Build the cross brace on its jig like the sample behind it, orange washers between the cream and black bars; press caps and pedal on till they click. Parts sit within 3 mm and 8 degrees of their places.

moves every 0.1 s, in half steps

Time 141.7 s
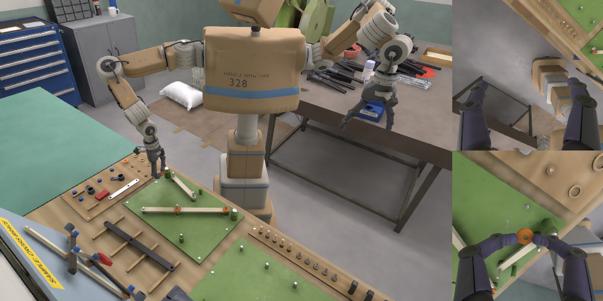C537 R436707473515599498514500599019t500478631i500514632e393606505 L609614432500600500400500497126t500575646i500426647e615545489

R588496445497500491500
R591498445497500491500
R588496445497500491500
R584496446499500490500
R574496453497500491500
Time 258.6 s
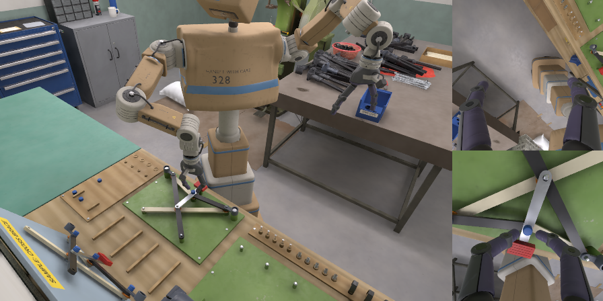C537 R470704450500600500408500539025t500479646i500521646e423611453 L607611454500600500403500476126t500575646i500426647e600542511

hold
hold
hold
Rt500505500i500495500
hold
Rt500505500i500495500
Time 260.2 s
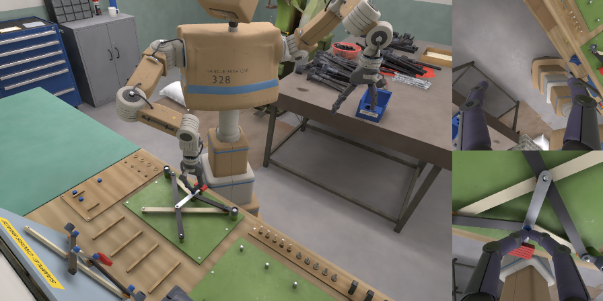C537 R470705450500600499408500539000t500493646i500508646e423611453 L607611454500600500403500476126t500575646i500426647e600542511

R498518504
hold
hold
R498518504
hold
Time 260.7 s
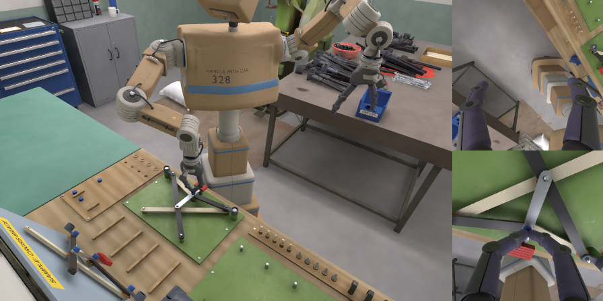C537 R470705450500600499408500539000t500493646i500508646e423611453 L607611454500600500403500476126t500575646i500426647e600542511

hold
hold
R497488502t500504498i500492497
R491480505t500496500i500501499
R470480512t500486501i500512501
R444486520t500484501i500516501
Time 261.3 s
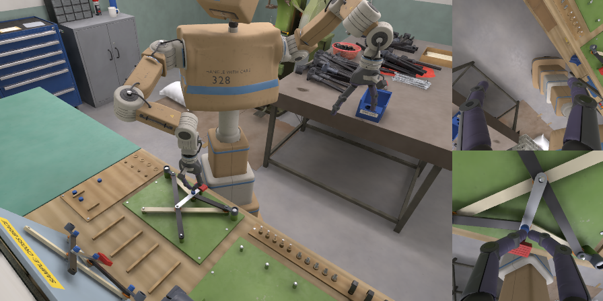C537 R467703451500600500408500539005t500488646i500510646e420610454 L607611454500600500403500476126t500575646i500426647e600542511

R419494524
R405502525
R397508528502500499500
R395510527
R396510526
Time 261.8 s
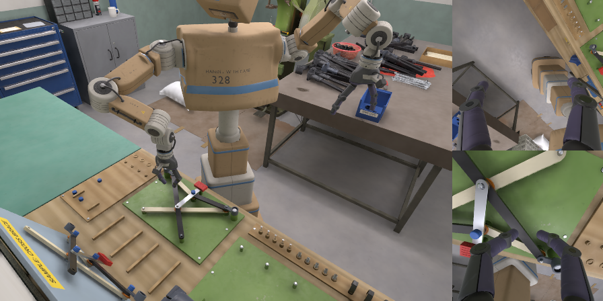C537 R442704457500600500408500539029t500477646i500523647e396608465 L607611454500600500403500476126t500575646i500426647e600542511

R396508529
R397508528
R399508527
R397510528
R397508528
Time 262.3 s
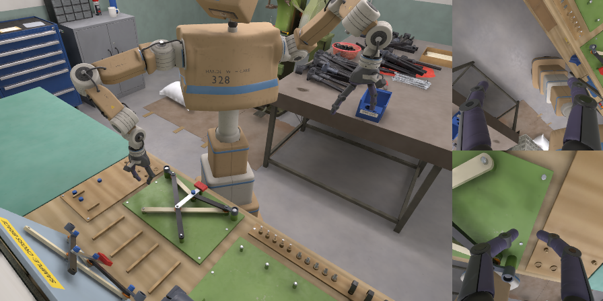C537 R414707464500600500408500539029t500477646i500523647e376604486 L607611454500600500403500476126t500575646i500426647e600542511

R396508529
R399508527
R399508527
R399508527
R399508527
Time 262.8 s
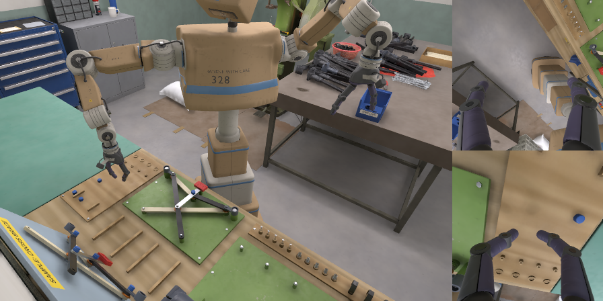C537 R386710471500600501408500539029t500477646i500523647e368598503 L607611454500600500403500476126t500575646i500426647e600542511

R399508527
R412506525
R431504521
R453502515
R472500508
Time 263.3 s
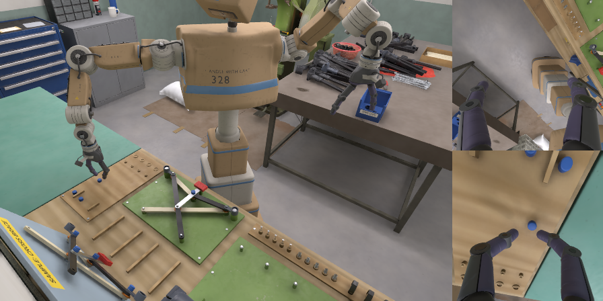C537 R364712476501600501408500539029t500477646i500523647e367596508 L607611454500600500403500476126t500575646i500426647e600542511

R489498505
hold
hold
R501496502
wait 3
R503496501
